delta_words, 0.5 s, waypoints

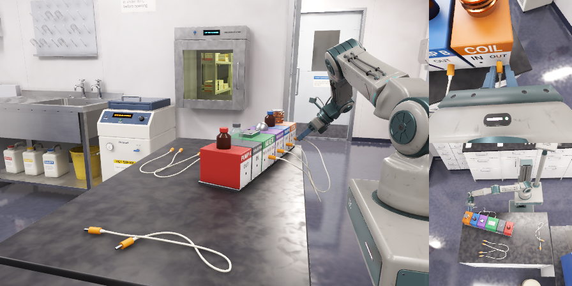R 379 294 1304, -60 72 35, 49 -1 87, 20. Base. Camera 1203, 0 24 97, 100 -1 0

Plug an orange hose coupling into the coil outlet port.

R left 4 up 1 tipaway 0 B500500500
